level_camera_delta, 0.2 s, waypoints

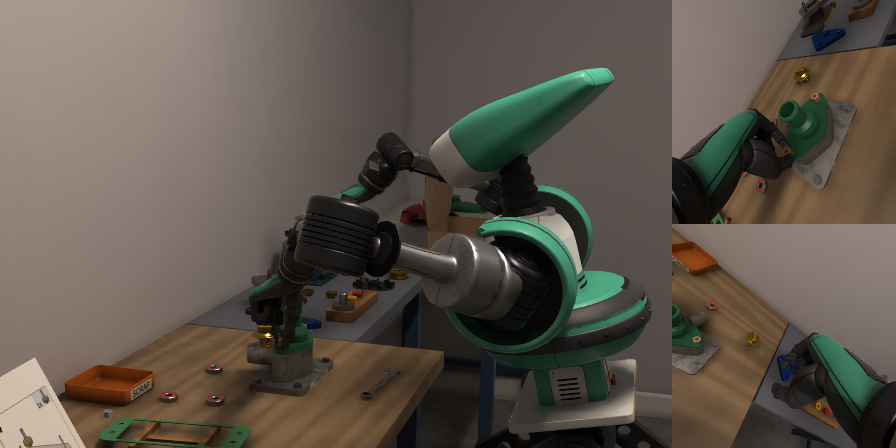R 14 371 1856, 1 100 -1, -95 1 31, 14, tips 15 26 124, 15 67 125, 6 44 74, -10 40 66, -21 39 60. L -90 486 1605, -1 100 -1, 61 0 -80, 1, tips 14 -36 124, 16 -59 124, 7 -44 70, -10 -40 62, -21 -39 56. Base. Camera 575, 0 17 99, 100 -1 0

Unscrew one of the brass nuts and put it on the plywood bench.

R500500500500500500501t500500500i500500500m500500499r500500500l500500500 L500499500501450500499t502489496i501510497m500500497r500500497l500500498 B500500500
